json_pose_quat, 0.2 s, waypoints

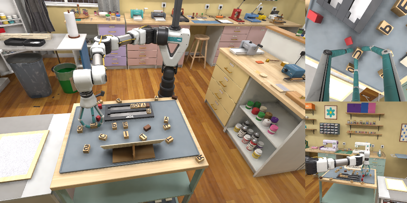R 723 -409 26, 0 0 -100, 94 35 0, 36, tips 0 -18 200, 24 14 200, -25 14 199. Base. Camera 1327 -64 721, -78 -4 -63, -10 99 6
{"arm": {"position": [0.723, -0.409, 0.026], "rotation": [0.001, -0.570, -0.822, -0.002], "gripper": 0.036, "thumb": [0.000, -0.018, 0.200], "index": [0.024, 0.014, 0.200], "middle": [-0.025, 0.014, 0.199]}, "base": [0.000, 0.000, 0.000]}

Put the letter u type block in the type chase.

{"arm": {"position": [0.723, -0.408, 0.026], "gripper": 0.033, "thumb": [0.000, -0.012, 0.200], "index": [0.023, 0.014, 0.200]}, "base": [0.000, 0.001, -0.001]}
